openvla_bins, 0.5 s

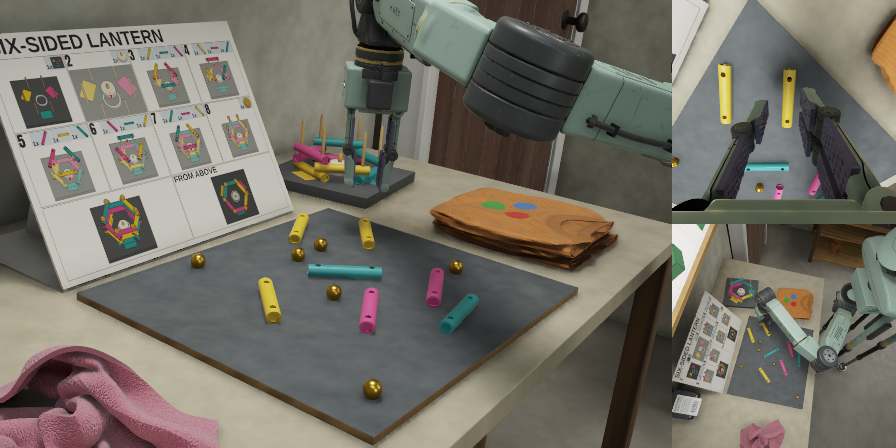R 42 -69 1163, -9 94 33, 99 6 9, 32. Base. Camera 415, 8 -94 -33

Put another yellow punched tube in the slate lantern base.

129 155 127 127 132 129 69 128 128 128
